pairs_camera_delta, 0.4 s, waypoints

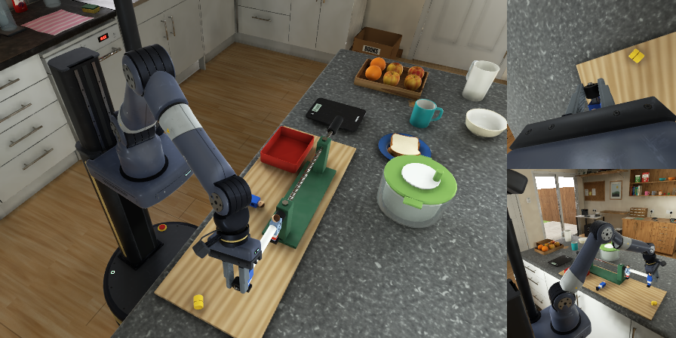R -37 261 826, 5 92 38, -86 -15 48, 26. Base. Camera 899, 1 -73 -69

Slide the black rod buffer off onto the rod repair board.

position x=-26 y=+26 z=-26 rotation rx=+0.1 ry=-1.5 rz=-1.0 grip=-26 | base forward=+0 left=+0 turn_left=+0.0
